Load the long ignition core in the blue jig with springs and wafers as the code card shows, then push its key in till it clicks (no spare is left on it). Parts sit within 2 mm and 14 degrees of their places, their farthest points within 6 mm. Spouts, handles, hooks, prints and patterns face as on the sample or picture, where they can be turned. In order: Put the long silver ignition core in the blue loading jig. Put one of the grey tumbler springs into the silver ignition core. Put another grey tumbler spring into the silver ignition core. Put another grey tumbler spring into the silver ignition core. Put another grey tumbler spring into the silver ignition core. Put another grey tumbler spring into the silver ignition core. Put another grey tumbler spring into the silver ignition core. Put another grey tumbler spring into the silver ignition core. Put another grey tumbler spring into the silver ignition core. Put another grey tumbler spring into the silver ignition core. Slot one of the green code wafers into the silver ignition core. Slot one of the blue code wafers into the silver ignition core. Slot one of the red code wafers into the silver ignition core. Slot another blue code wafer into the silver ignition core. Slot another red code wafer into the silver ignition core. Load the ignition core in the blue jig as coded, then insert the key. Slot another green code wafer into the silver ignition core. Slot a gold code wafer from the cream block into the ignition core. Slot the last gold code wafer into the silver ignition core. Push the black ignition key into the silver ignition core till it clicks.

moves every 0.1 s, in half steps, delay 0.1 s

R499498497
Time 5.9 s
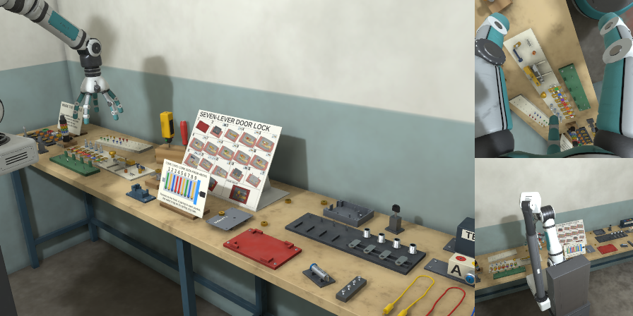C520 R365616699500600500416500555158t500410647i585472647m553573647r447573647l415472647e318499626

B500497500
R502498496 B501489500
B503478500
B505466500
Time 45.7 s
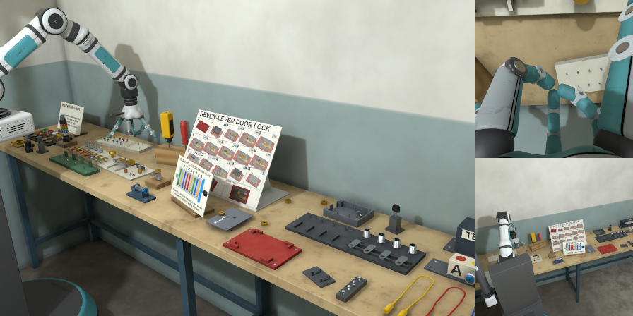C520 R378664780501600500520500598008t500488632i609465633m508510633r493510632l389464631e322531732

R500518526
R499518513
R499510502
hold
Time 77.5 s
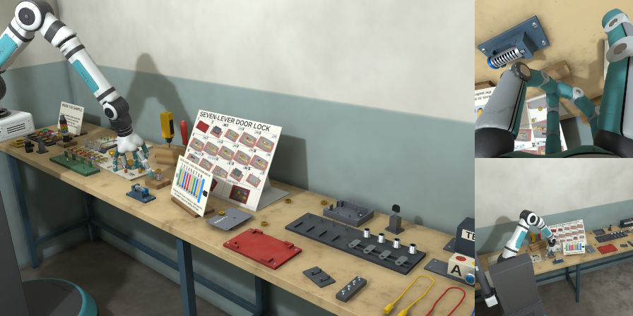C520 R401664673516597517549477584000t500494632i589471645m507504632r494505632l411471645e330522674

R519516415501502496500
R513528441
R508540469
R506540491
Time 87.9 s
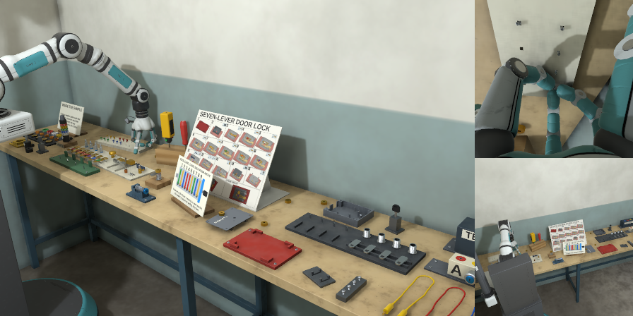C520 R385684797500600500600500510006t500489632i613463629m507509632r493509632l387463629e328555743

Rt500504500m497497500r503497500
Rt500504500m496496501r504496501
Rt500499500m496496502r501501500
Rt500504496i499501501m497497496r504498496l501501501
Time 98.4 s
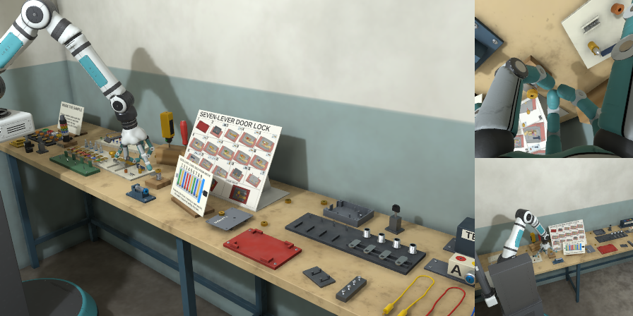C520 R399663698513598513571481568008t500488633i611464631m507510632r492510633l389464631e330520686

R477498607500522506500
R478498608500522506500
R478498608499524508500
R477498605497524507500
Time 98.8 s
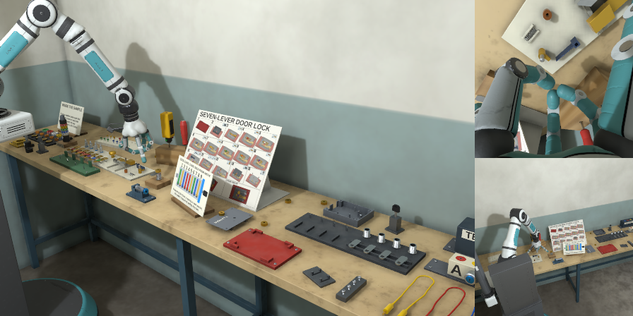C520 R395663722510599510582486556008t500488633i611464631m507510632r492510633l389464631e328520699

R477498605498524506500
R477496605498524506500
R478496608498524506500
R478498608500522506500
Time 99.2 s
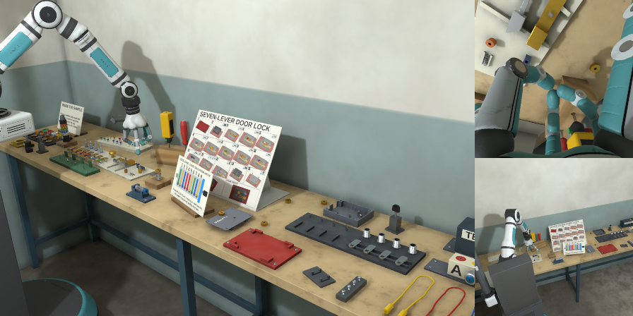C520 R390663745507600506591492540008t500488633i611464631m507510632r492510633l389464631e327522712

R479498606500522506500
R479500606498522506500
R479500606498520506500
R478504603499518504500
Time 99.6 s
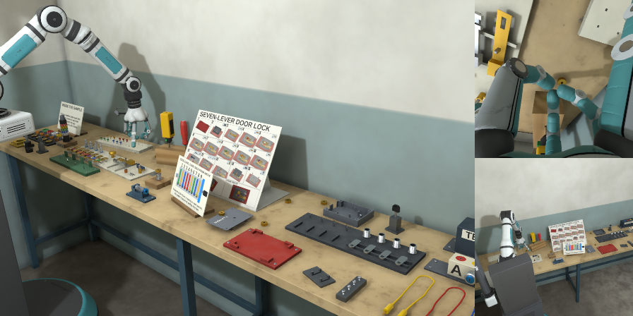C520 R386663768503600503597496525008t500488633i611464631m507510632r492510633l389464631e325528724

R480510600499516504500
R480518593499514504500
R483526579499512502500
R486532563499510502500
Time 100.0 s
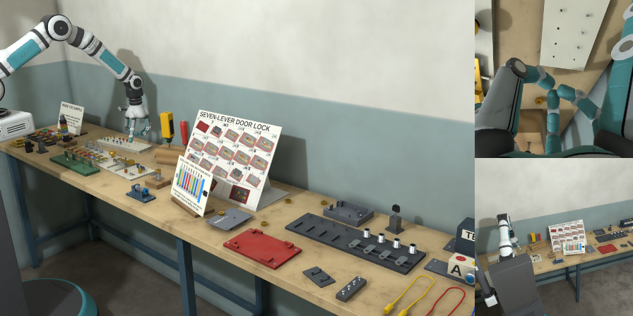C520 R381667790500600500599500513008t500488633i611464631m507510632r492510633l389464631e324536736

R492536542
R494538526
R497532514
R498522506
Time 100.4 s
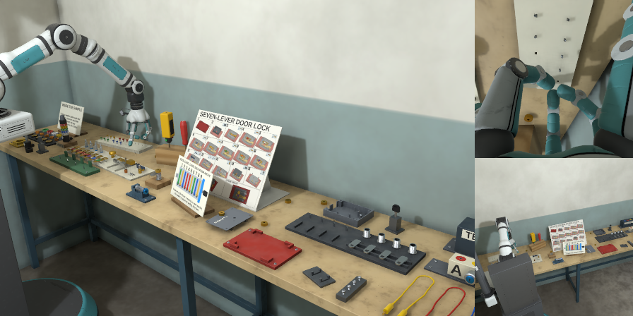C520 R380675798500600500600500510008t500488633i611464631m507510632r492510633l389464631e324546742

R499510502
hold
hold
R499498497
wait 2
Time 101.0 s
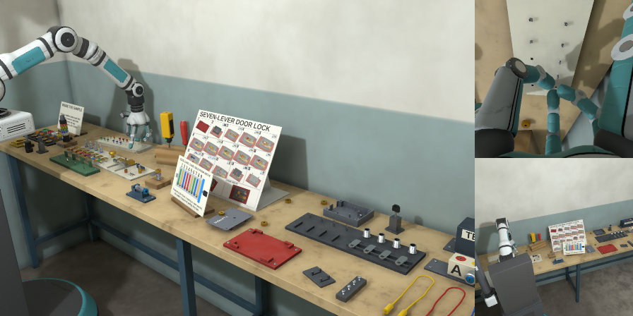C520 R380677799500600500599500510008t500488633i611464631m507510632r492510633l389464631e325549744

hold
R501498496
hold
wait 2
R499506502
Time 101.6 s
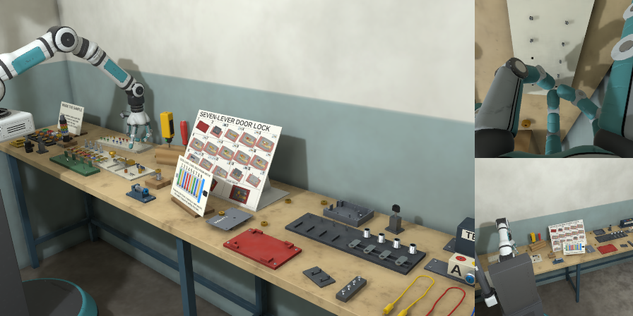C520 R380677799500600500599500510008t500488633i611464631m507510632r492510633l389464631e325549743

R500516504
R500522504
R500524504
R501520503
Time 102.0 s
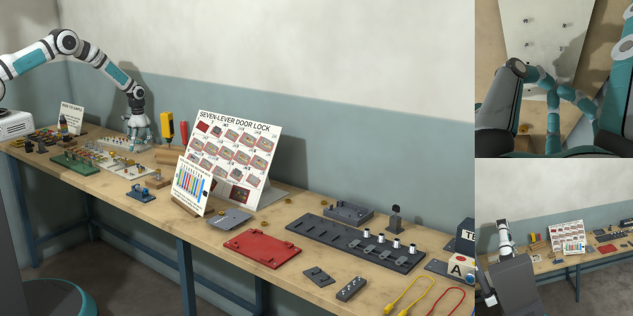C520 R380680800500600500599500510008t500488633i611464631m507510632r492510633l389464631e326551744

R500514500
R499506497
R499502497
Rt500499500r501501500
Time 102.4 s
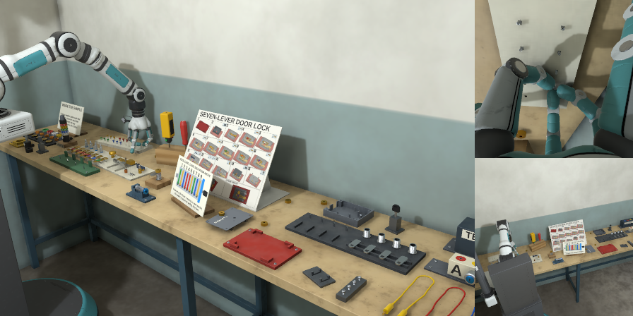C520 R380684800500600500599500510008t500489632i611464631m507510632r492509632l389464631e326554745

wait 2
Rt500501501m499499501r501500501l499500498
Rt500504501m497497501r503497501
hold
Rt500505500m497496500r504496500
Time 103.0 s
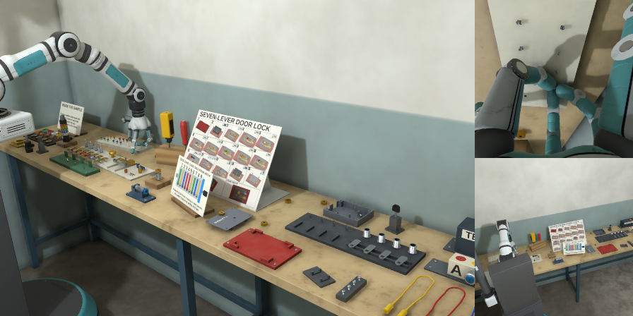C520 R380683801500600500599500510004t500491633i611464631m507508633r493508633l391464632e326554745

Rt500505500m496495502r505496502
Rt500502498i501500499m497498498r503499498
Rt500507493i499500501m494495493r506496493l499500499
Rt500512487i496501504m492491487r509492488l502500501
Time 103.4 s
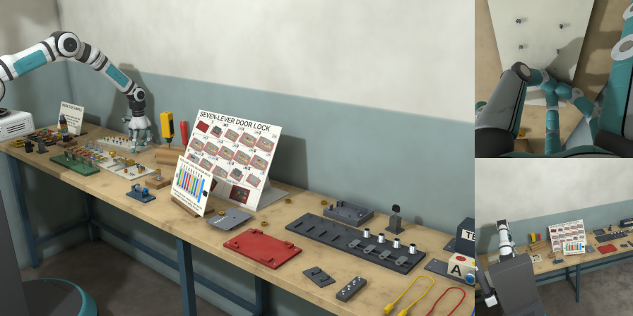C520 R380683801500600500599500510000t500493633i611464631m506506634r494504634l392465633e326554745

Rt500512488i493502505m492490489r509491489l504501503
R497498497t500512489i493502506l504501503
R499494497i494502505l502501502
Ri494502504l501501501
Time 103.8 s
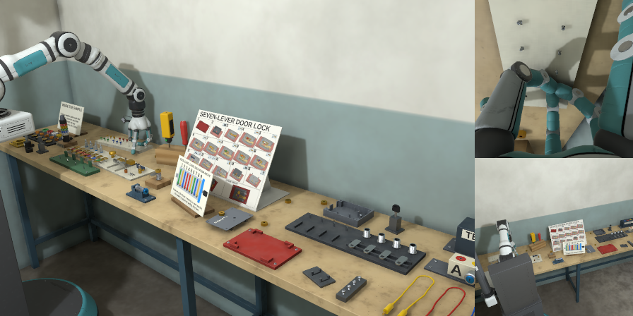C520 R380684800500600500599500510000t500494631i604466636m505506632r494505632l399467639e326554745

Ri496501503
hold
Ri497501502l501500500
Ri499500500
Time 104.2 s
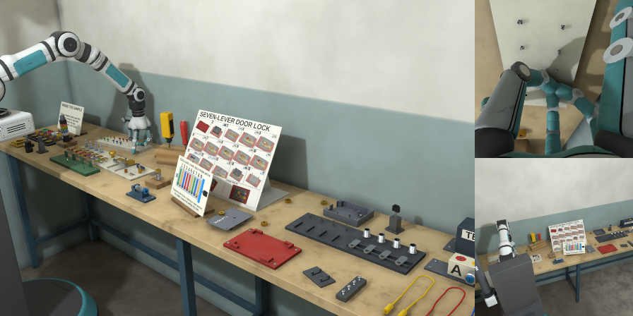C520 R380683800500600500599500510000t500494631i600467640m505506632r494505632l400468640e326554745

R499492497
R499482497i499501501l504501502
R499468493i495502503r508490490l506502503
R501456486i496502502l506502503
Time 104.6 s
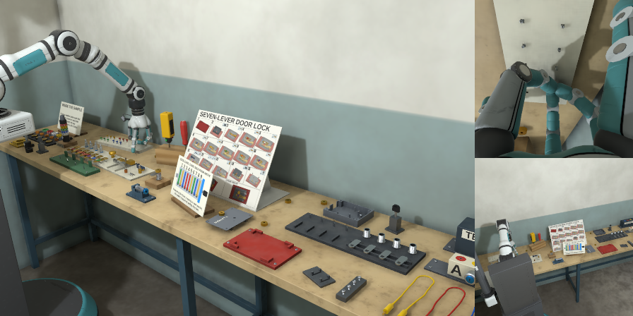C520 R380681800500600500599500510000t500494631i599468641m505506632r494505632l403468641e326552745

R504438474501498498500i499500500l505502503
R506426459501496498500i498500501l505502502
R510422437501492498500i496501502m491489489
R513432415501486498500
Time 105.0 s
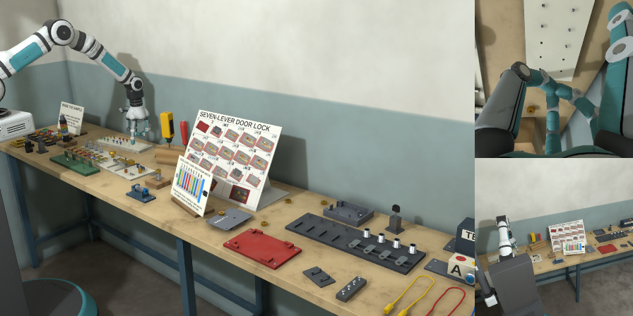C520 R381667794501600501599499512000t500494631i594469643m505506632r494505632l410471645e324541740

R514450400503484499500
R517466393503482497500
R519480389501482496500
R517490386501480496500i498501500
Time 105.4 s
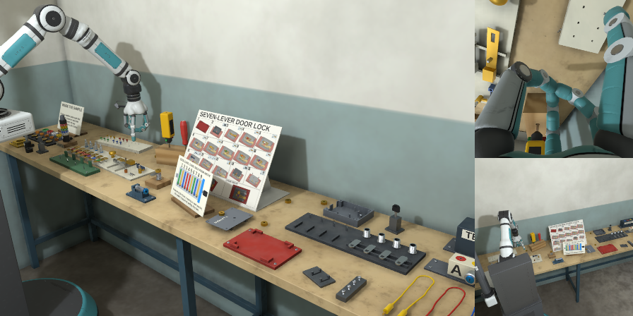C520 R385658772503600504597496525000t500494631i591470645m505506633r494505632l411471645e322527727

R517496386502480494500
R516498386502480494500
R516498386502478494500
R517500386502478494500
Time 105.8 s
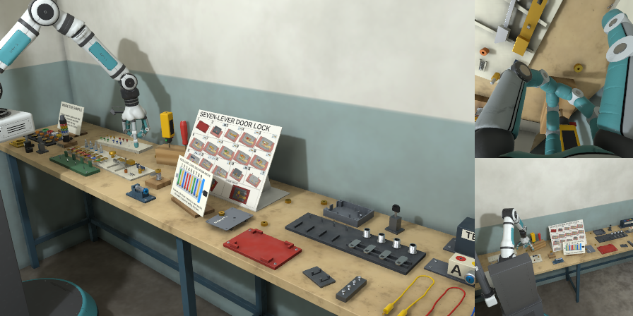C520 R388657751506600506593492537000t500494631i589471645m505506633r494505632l411471645e323520714

R517500386503478493500
R516498386503476493500
R515498387501476492500
R517498388500478494500
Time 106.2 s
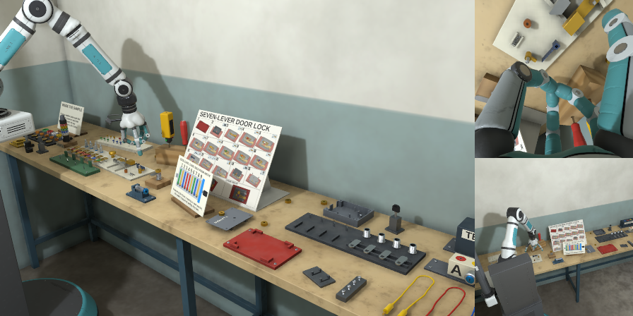C520 R393657723510599511583486554000t500494631i589471645m505506633r494505632l411471645e324517702

R517500386500478494500
R516500386501478492500
R515498387501478492500
R515498387500478494500
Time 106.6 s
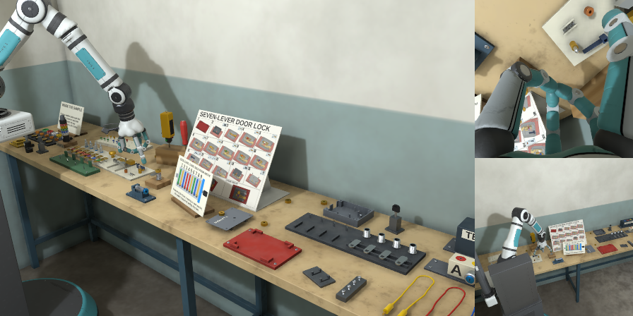C520 R397657699513598514572481566000t500494631i589471645m505506633r494505632l411471645e325516689

R515500387500480494500
R517504388501482492500
R517508388499482491500
R515516392499482493500
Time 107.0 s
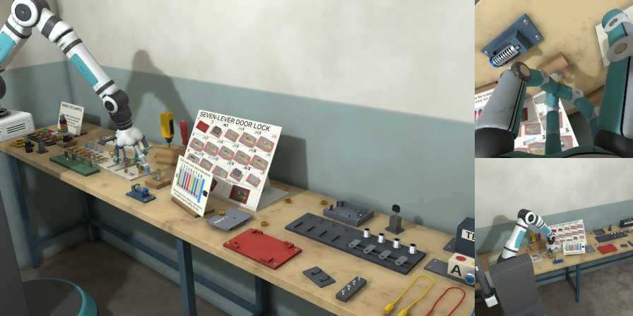C520 R401658674516597517561477576000t500494631i589471645m505506633r494505632l411471645e327518677

R512532410500486496500
R510546431500490496500m491489488r507490490
R506554459500492496500
R503554482499496497500
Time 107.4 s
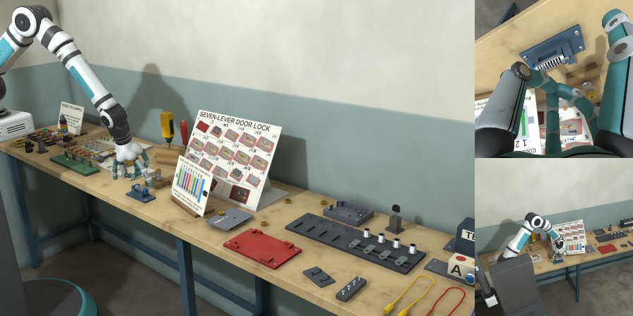C520 R404666656518597519552474582000t500494631i589471645m505506633r494505632l411471645e331525665

R501544496
R504530501498500499500
R501514503
hold
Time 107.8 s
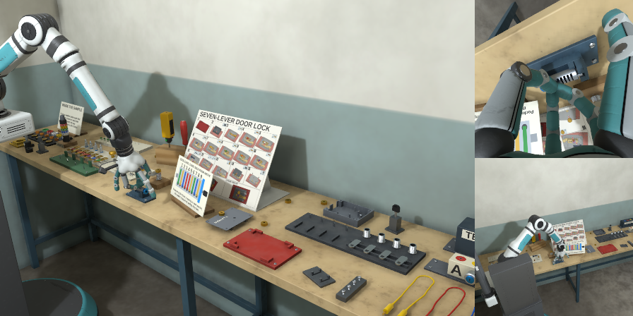C520 R405675655518597519550475582000t500494631i589471645m505506633r494505632l411471645e336532663

hold
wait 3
R499498504
hold
R497498501
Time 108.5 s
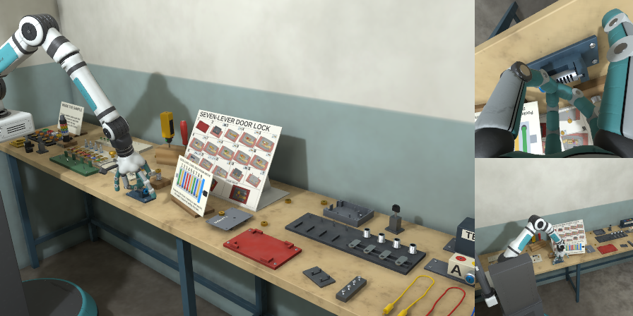C520 R405675656518597519551475582000t500494631i589471645m505506633r494505632l411471645e336532663

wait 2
R499500502
R499504502
R499506502
R499506502r506490491
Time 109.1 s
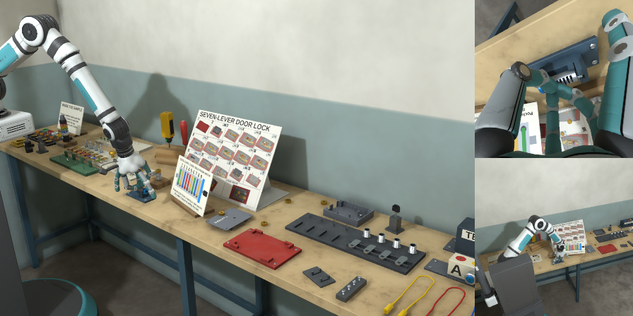C520 R405676656518597519551475582000t500494631i589471645m505506633r494505632l411471645e336533663

R499504504
R499502504
R499502502
hold
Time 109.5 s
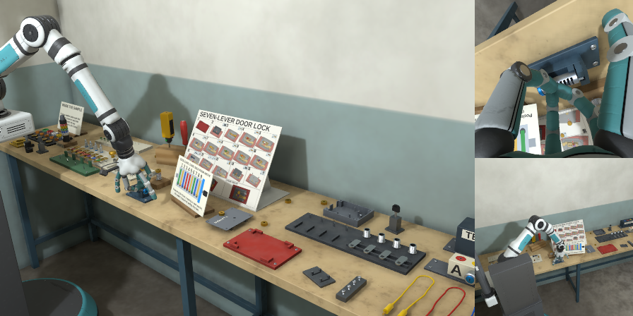C520 R405677656518597519551475582000t500494631i589471645m505506633r494505632l411471645e337533663

hold
hold
hold
hold
R497498501
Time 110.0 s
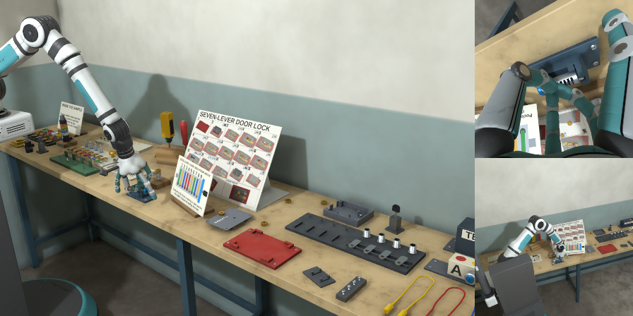C520 R405677656518597519551475582000t500494631i589471645m505506633r494505632l411471645e337533663

Rt500509492m493491490r505492493
Rt500503498m498497497r502497498
Rt500499500m500501500r500501500
hold
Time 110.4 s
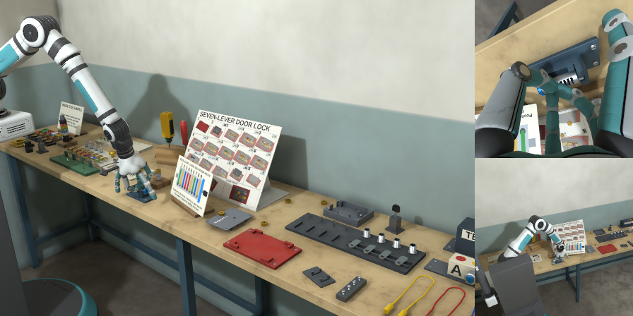C520 R405677656518597519551475582000t500494632i589471645m505506633r494504632l411471645e337533663

Rt500498500m501501500r499501500
Rt500496500i508497496m502503500r498503500l492497496
Rt500495501i512496493m502503500r499504501l487496493
Ri517495490m501503500l483494490
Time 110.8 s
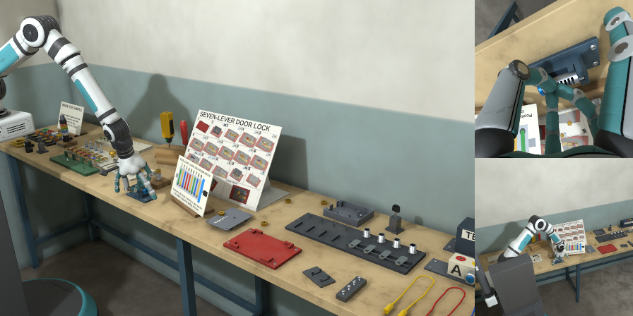C520 R405677656518597519551475582003t500491632i593470643m507507632r493506632l407470643e337533663

R498496499r500503500l485495490
R499488497i509497494l490496492
R500478496i507497494l494498495
R505470493l497499497
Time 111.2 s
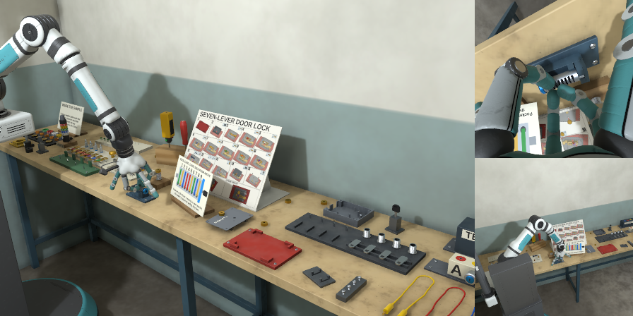C520 R405675656518597519551475582008t500488633i608465633m508510633r492509632l390464632e337533663

R510468491l496499497
R512474492i502500498
R509482495i501500499r501500500l498500498
R503490497l499500499
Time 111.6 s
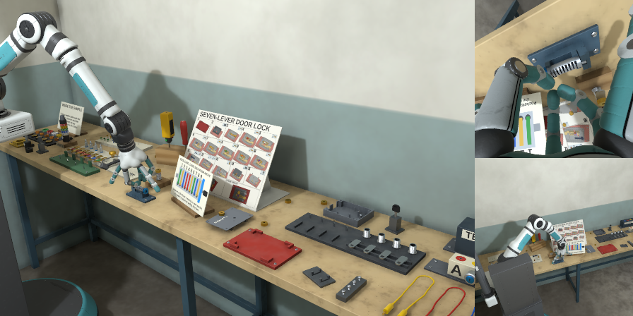C520 R407669654518597519551475582008t500488633i612463630m508510633r492510632l388464630e335530663

hold
hold
hold
R497488507
R495478517
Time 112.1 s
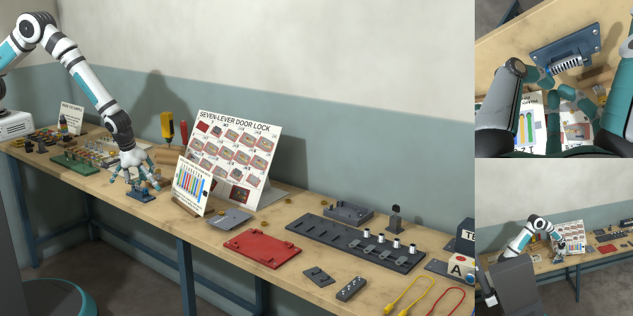C520 R408669654518597519551475582008t500488633i612463629m508510633r493510632l387464629e334530663

R491476538500502500500
R486482557499506502500
R483486575499510504500
R480488589500512504500
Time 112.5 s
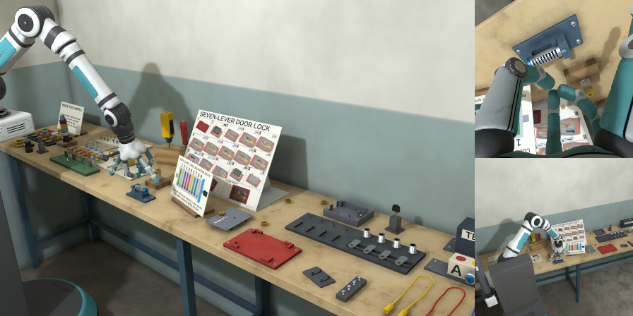C520 R406664663518597518553475581008t500488633i612463629m508510633r493510632l387464629e332526667

R478492599500514506500
R476496603500516506500
R476498604500518506500
R476496603500518506500
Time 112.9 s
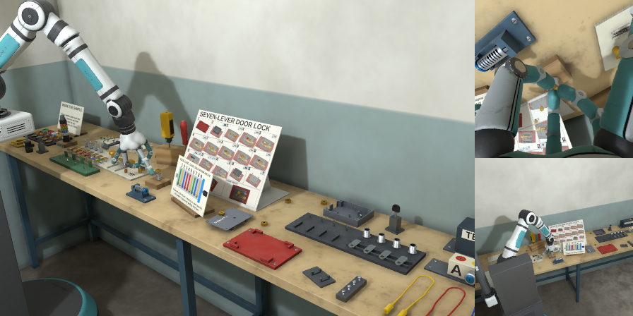C520 R401663684515598515563478574008t500488633i612463629m508510633r493510632l387464629e330521679

R474496602500518506500
R474498602500520506500
R476498603500522506500
R476498603499522508500
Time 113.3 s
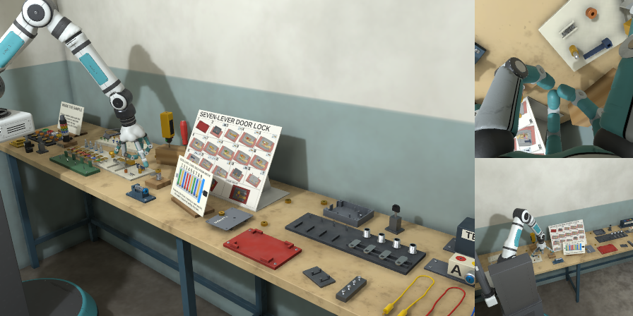C520 R396663707513598512574482564008t500488633i612463629m508510633r493510632l387464629e329519691

R476498603499522508500
R476498603500522506500
R476498603500522506500
R474498602500522506500
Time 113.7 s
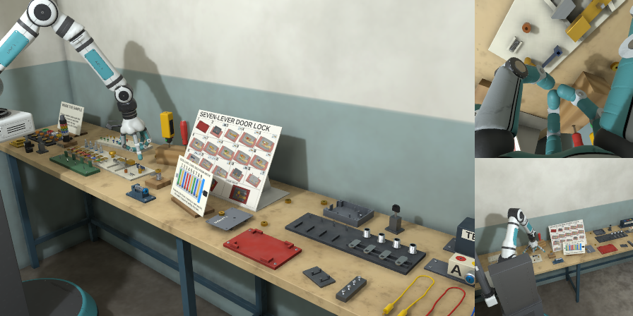C520 R391663729509599509585488551008t500488633i612463629m508510633r493510632l387464629e327520703

R476498603498522506500
R477498601498522506500
R477498601498520506500
R477498601498520506500
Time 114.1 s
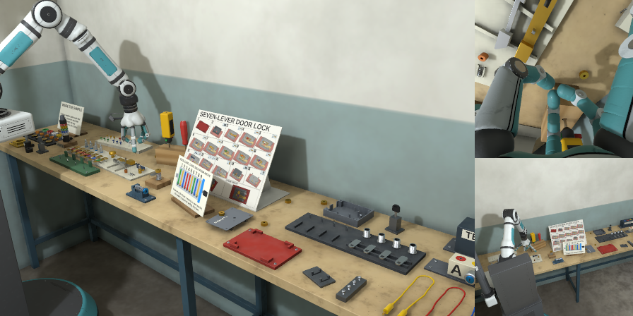C520 R386663751506600505593492537008t500488633i612463629m508510633r493510632l387464629e325522715

R476498603498520506500
R476500603499520504500
R477502601499518504500
R478504599499516504500
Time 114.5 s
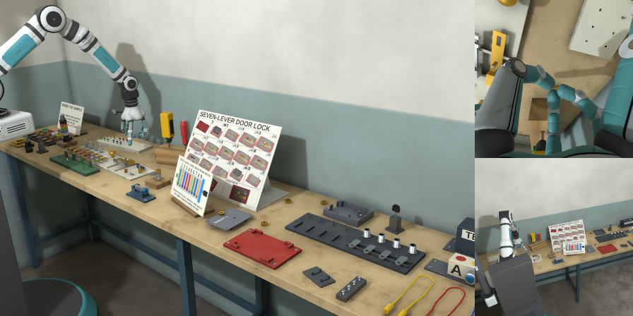C520 R382663771503600502597496525008t500488633i612463629m508510633r493510632l387464629e323528727

R477512594499514504500
R478518586499512504500
R483526571499510502500
R488532558500508500500
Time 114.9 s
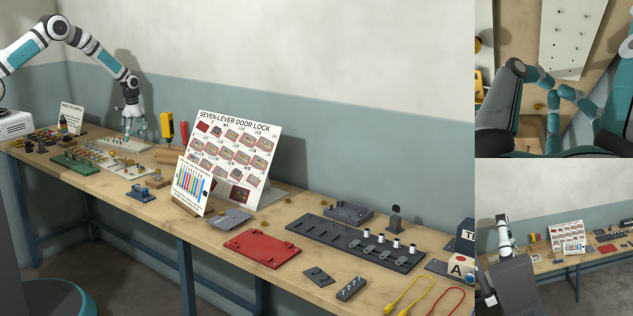C520 R377667794500600500599500513008t500488633i612463629m508510633r493510632l387464629e321536738

R491536539502504501500
R496536522502502501500
R497530512
R498522506
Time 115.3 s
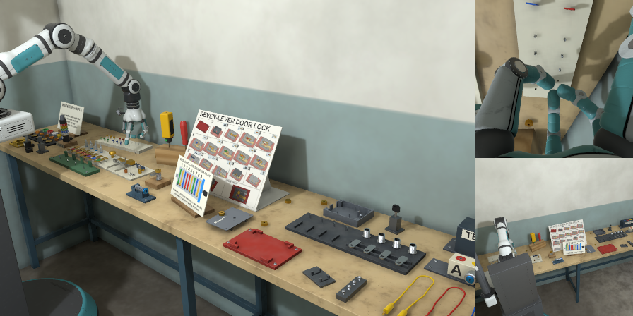C520 R375674802500600500600500510008t500488633i612463629m508510633r493510632l387464629e322545744

R497510501
hold
hold
R501498498
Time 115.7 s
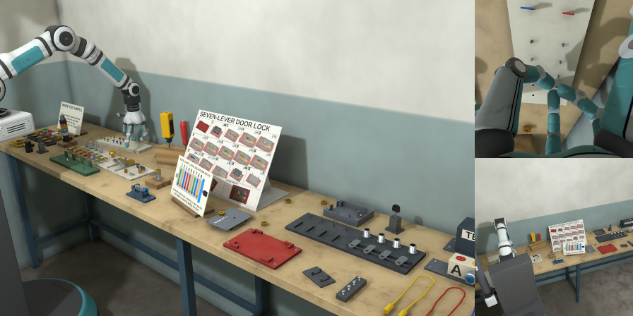C520 R375677803500600500600500510008t500488633i612463629m508510633r493510632l387464629e322548745

R501500498
R502506501
R502514505
R501522507
R502524505
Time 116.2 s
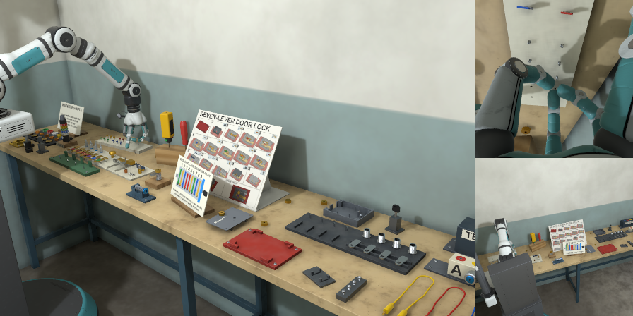C520 R375679803500600500600500510008t500488633i612463629m508510633r493510632l387464629e323550746

R500522500
R500514500
hold
hold
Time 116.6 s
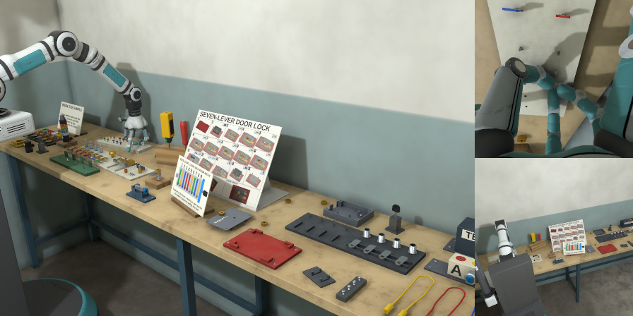C520 R375684804500600500600500510008t500488632i612463629m507510632r493510632l387464629e324553747

R499502497t500501501m499499501r501499501
Rt500504501m497497501r503497501
Rt500504500m497496500r503497500
Rt500505500m497496500r504496500
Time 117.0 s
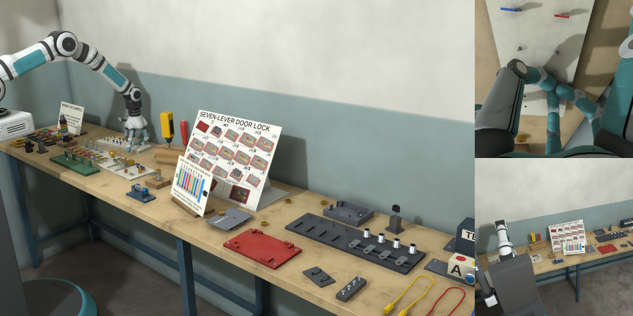C520 R376683804500600500600500510004t500491633i612463629m507508633r493508633l387464629e324554747

Rt500504500m496495502r505496502
Rt500502498i500500501m497498498r503499498l501500501
Rt500508492i495502504m494495493r506495493l505501504
Rt500513487i494502505m492491487r509492487l506502505
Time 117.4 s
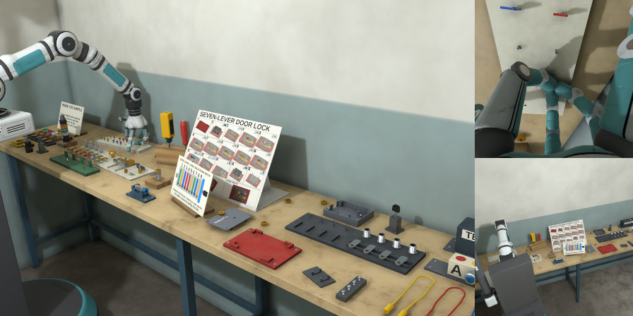C520 R376683805501600500600499510000t500493633i613463629m506506634r493505634l388464629e324553747

Ri492503507m491491489l506502505
R497498497t500513489i495501504m491490489r510491489l506502505
R497494497i497501502l506502505
Rt500511491i498501501m492491491r510492491l506502504
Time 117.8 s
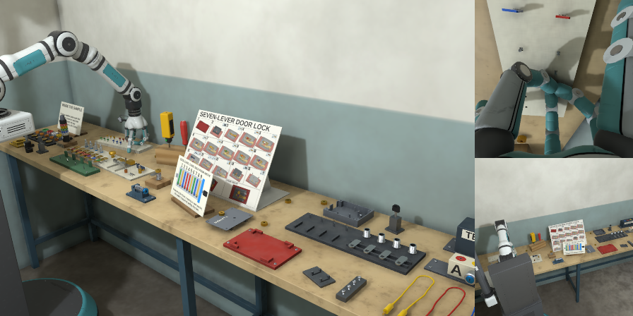C520 R375684804500600500600500510000t500495631i602467638m505505632r493505632l395466636e323553747

Rt500510491i498501501l506502504
Ri496501502l506502504
Ri494502503m492491490r510492490l507502504
R501498498i494502503l507502504
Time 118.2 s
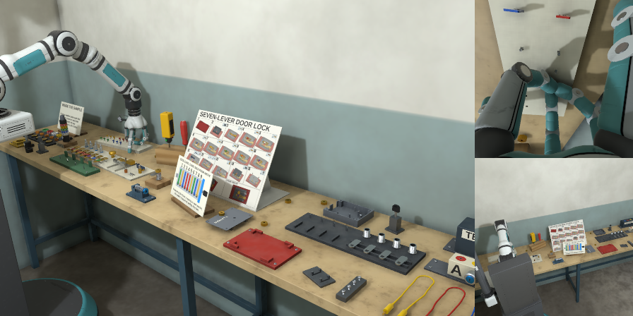C520 R375683804500600500600500510000t500495632i598468641m505505633r493505632l402468641e323553747

Ri494502503m491491489r511491489l506502503
R501494498t500511490i494502503m491490489l505502502
R499488497
R500476494m491490488r511491488
